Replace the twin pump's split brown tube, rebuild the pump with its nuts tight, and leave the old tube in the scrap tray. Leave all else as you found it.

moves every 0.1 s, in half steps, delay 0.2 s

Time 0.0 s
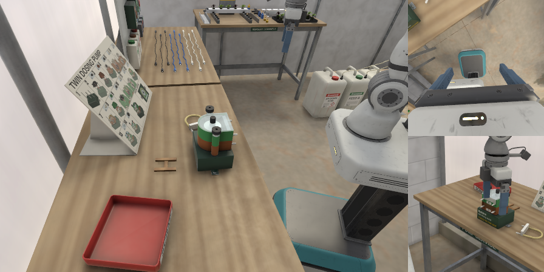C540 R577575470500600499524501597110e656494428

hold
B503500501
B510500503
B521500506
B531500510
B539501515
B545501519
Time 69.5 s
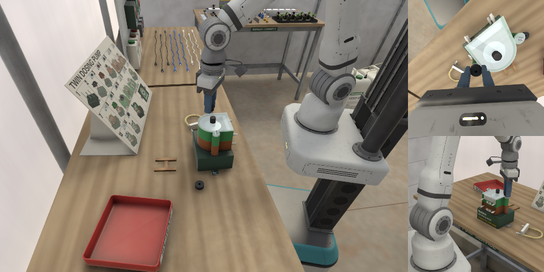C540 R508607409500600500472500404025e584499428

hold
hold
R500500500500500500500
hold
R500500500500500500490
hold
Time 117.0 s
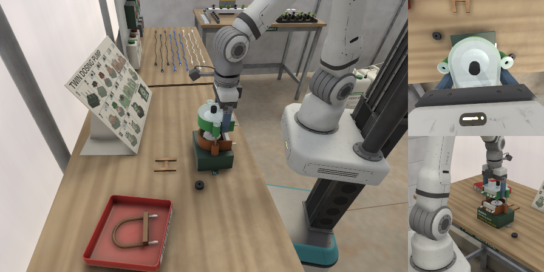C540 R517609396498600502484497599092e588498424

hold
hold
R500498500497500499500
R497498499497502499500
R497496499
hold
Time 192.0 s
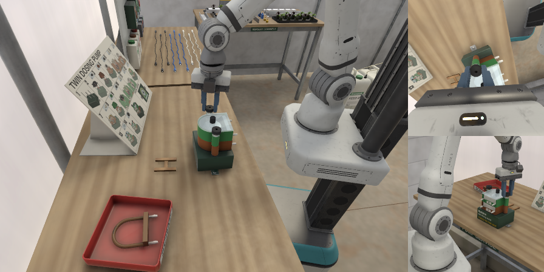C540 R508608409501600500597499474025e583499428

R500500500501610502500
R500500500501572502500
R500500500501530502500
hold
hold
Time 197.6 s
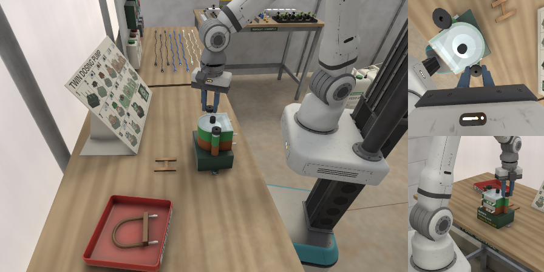C540 R508608409500600500407500536026e584499428

R500500500501618502500
R500500500501618502500
R502500499501620502500
R502500499498620501500
R502498499498618501500
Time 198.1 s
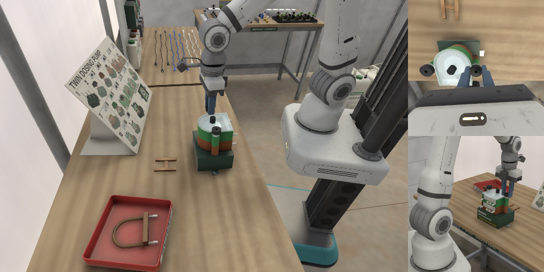C540 R508608409500600500475500597026e583499427

R502500499498618501500
R500500500500618500500
R500500500500620500500
R500500500501620502500
R500500500499618503500
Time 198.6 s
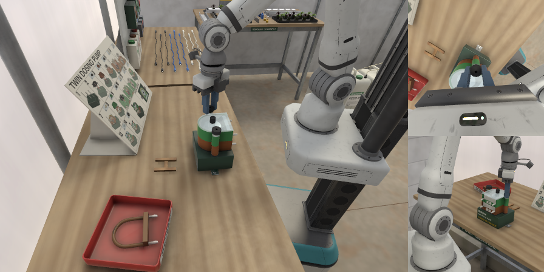C540 R508608409500600500578500563025e583499428

R500500500499618503500
R500500500501618502500
R500500500501618502500
R500500500501618502500
R500500500501612502500
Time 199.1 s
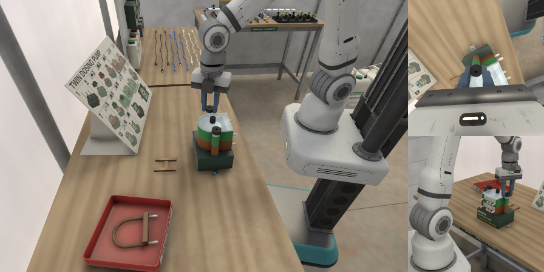C540 R508608409501600500593499464025e583499428

R500500500501574502500
hold
hold
hold
R500500500501500502510
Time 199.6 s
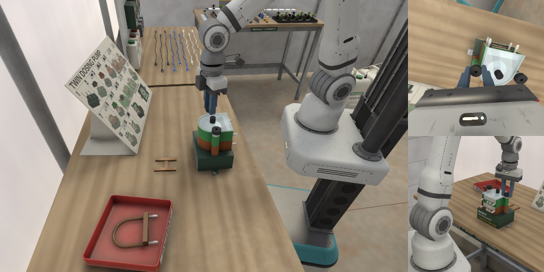C540 R508608409501600499544499410025e583499428

hold
hold
hold
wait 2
R500498500502476499500
R500498500502434499500
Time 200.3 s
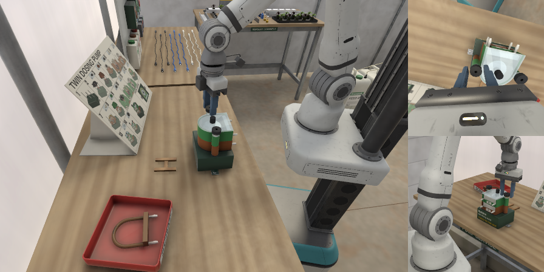C540 R508608409500600500544500410035e583499428

R500500500500402500500
R500500500500392500500
R500500500500390500500
R502500499501388497500
R502500499501388497500
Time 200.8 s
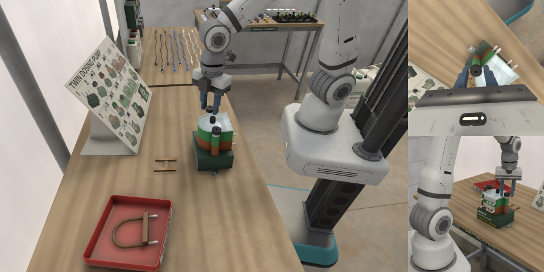C540 R508608409500600500586500449035e584499428

R500500500500390500500
R500498500500390500500
R501498502500390500500
R500500500501388497500
R500500500501388497500
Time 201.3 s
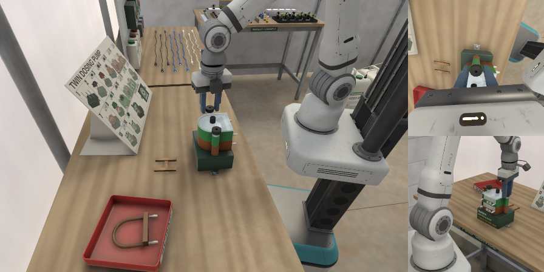C540 R508608409500600500590500543035e584499428

R500500500500388500500
R500500500500390500500
R500500500500390500500
R500500500502388499500
R500500500502388499500
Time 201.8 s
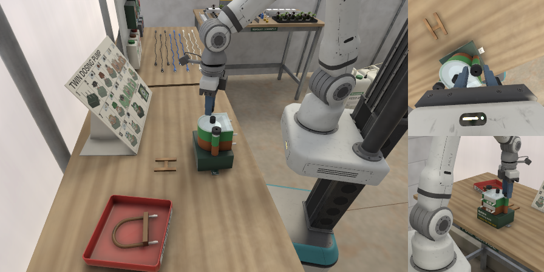C540 R508608409500600500523500597035e584499428

R503498501501390497500
R500500500499390498500
R498500501500390500500
R500500500500388500500
R502498499500388500500
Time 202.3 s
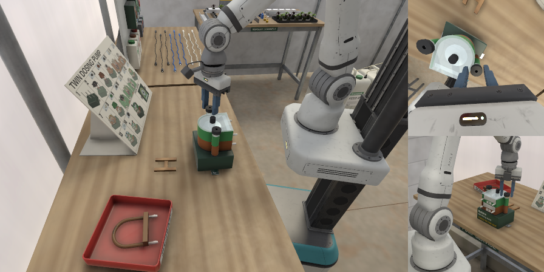C540 R509608409500600500433500574035e584499428

R500500500500388500500
R500500500502390499500
R500500500502414499500
R500500500500454500500
hold
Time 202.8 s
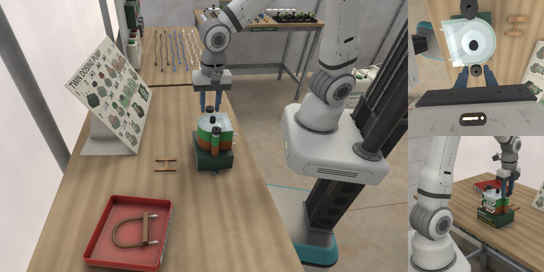C540 R508608409500600500403500475035e584499428

hold
hold
R500498500500500500482
hold
hold
hold
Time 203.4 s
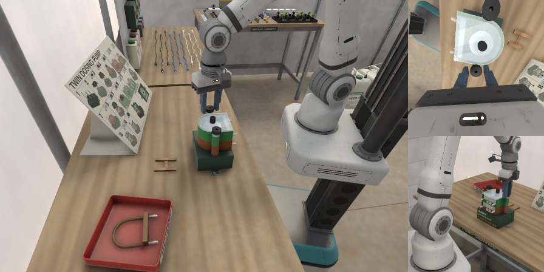C540 R508608409500600500410500456035e584499428

hold
hold
R500500500500526500500
R500500500500570500490
R500500500500604500500
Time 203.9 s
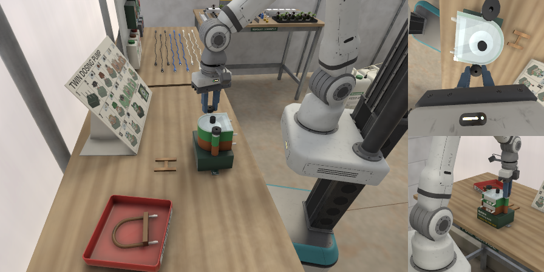C540 R508608409500600500410500456025e584499428

R500500500500616500500
R500500500500618500500
R500500500498618501500
R500500500499618503500
R502500499501618502500
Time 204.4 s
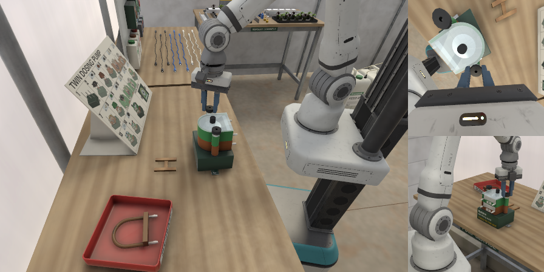C540 R508608409500600500404500527025e583499428

R502500499501618502500
R502500499501618502500
R502500499501610502500
R502500499501596502500
R502500499501584502500
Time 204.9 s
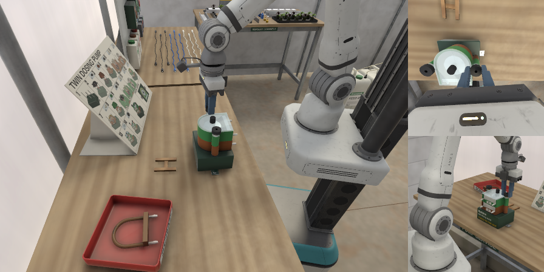C540 R508608409500600500484500599025e583499428

R502500499499580503500
R502500499498568501500
R502500499498548501500
R502500499498534501500
R502500499499528503500
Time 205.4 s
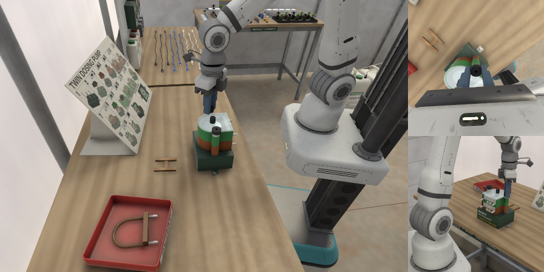C540 R508608409500600500555500583025e583499427

R502500499500528500500
R502500499500528500500
R502500499500526500500
R502500499500520500500
R502500499500518500500
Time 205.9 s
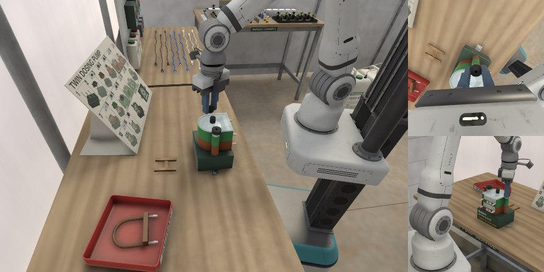C540 R508608409500600500575500566025e583499427

R502500499500518500500
R502500499500518500500
R502500499500518500500
R502500499500518500500
R502500499500518500500
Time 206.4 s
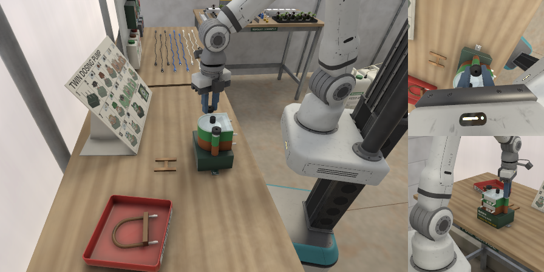C540 R508608409500600500585500553025e583499427

R502500499500518500500
R500500500500496500500
hold
hold
hold
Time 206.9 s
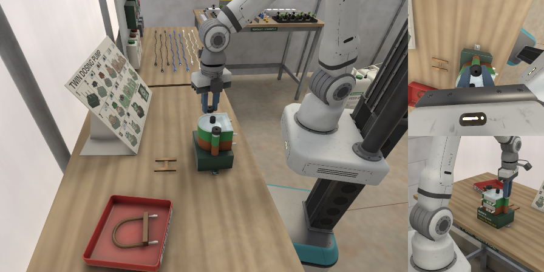C540 R508608409500600500591500542025e583499428

hold
R500498500500498500535
hold
R500496500
R500494500
R500484500
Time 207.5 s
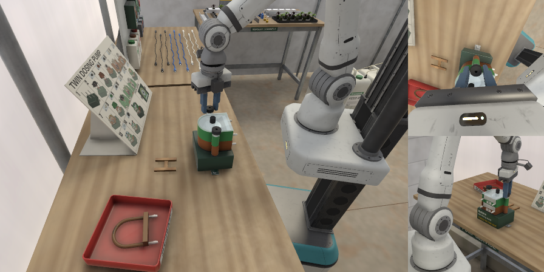C540 R508608409500600500588500547036e584499428

R502474499500498500500
R507458496500486500500
R516446492500470500500
R530440485500440500500
R545444477500412500500
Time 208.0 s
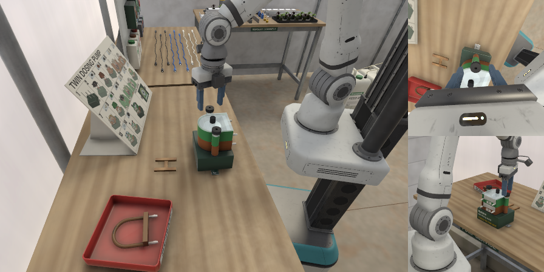C540 R509603409500600500586500550060e587498428

R554448473502398499500
R557452471501396497500
R557458471501398497500
R554464473499406498500
R543480478500436500500
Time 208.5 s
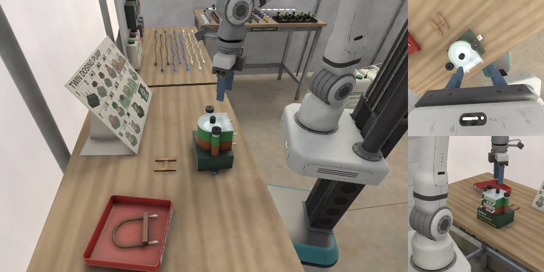C540 R518590404499600500539500592060e601495431

R529494486500470500500
R512500494501490497500
R504500498
R500500500500500500500
hold
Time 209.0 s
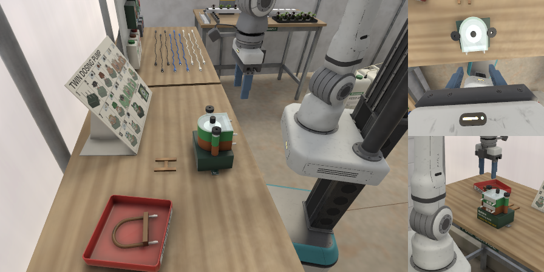C540 R529584398500600500483500599060e609494433

hold
hold
hold
hold
hold
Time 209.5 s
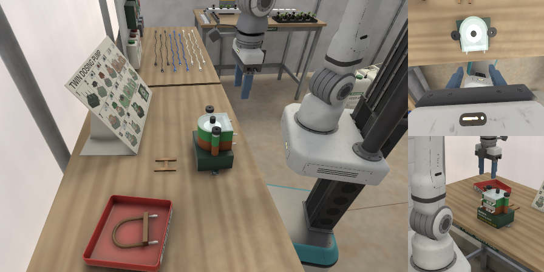C540 R529584398500600500483500599060e609494433

hold
hold
hold
hold
hold
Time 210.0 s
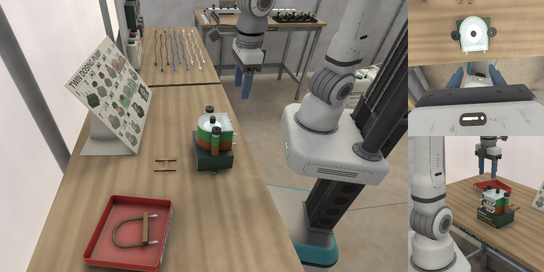C540 R529584398500600500483500599060e609494433

done
